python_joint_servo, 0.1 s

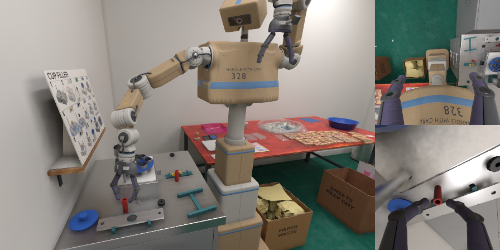R joints 12 65 -32 63 -47 -16 5, 312 -633 933, 22 -13 -97, 50 86 0, 34, tips 0 -26 146, 0 25 146. L joints 160 -13 -118 81 -44 73 -71, 284 -16 1440, 0 0 -100, 0 -100 0, 126, tips 0 75 146, 0 -74 147. Torso joints 740. Base. Camera 941 -549 1409, -92 24 -30, 25 97 0
right.servo_j([0.210, 1.133, -0.560, 1.094, -0.816, -0.274, 0.094])
right.gripper.move(0.034)
right.move_thumb(0.000, -0.026, 0.146)
right.move_index(0.000, 0.025, 0.146)
left.servo_j([2.793, -0.230, -2.053, 1.422, -0.775, 1.276, -1.231])
left.gripper.move(0.126)
left.move_thumb(0.000, 0.075, 0.146)
left.move_index(0.000, -0.074, 0.147)
torso.move(0.740)
base.move(0.000, 0.000, 0.000)

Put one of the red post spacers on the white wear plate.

right.servo_j([0.220, 1.111, -0.570, 1.059, -0.800, -0.271, 0.069])
